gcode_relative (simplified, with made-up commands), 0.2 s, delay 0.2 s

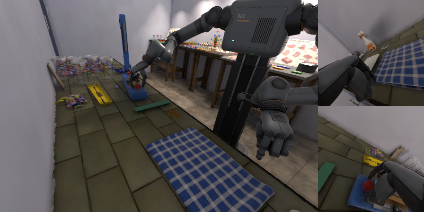R 554 -383 82, 1 3 -100, 81 -59 -1, 26, tips 17 17 124, 26 75 125, 6 44 74, -13 40 65. L 599 254 70, 30 15 -94, -85 -40 -34, 0, tips 24 -44 81, 24 -47 124, 6 -44 75, -13 -41 67. Base. Camera 1030 231 395, -64 -59 -50, -70 72 4

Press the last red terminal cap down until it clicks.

T1 G91 G1 X-1.8 Y0.7 Z11.5 A0.0 B0.0 C0.0 S25.1
